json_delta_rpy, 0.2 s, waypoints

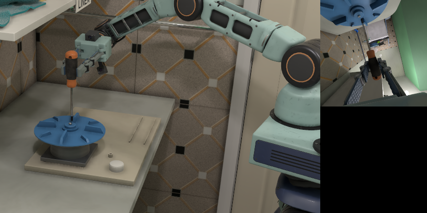R 624 149 275, -24 96 -13, -97 -24 1, 32. Base. Camera -207 1276 752, 41 -83 -38, -88 -47 7

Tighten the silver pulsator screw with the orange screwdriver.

{"arm": {"position": {"x": 3.7, "y": 1.1, "z": -1.3}, "rotation": {"roll": 0.1, "pitch": 0.0, "yaw": -0.5}, "grip": 0.00}, "base": {"forward": -0.1, "left": 0.0, "turn_left": 0.0}}
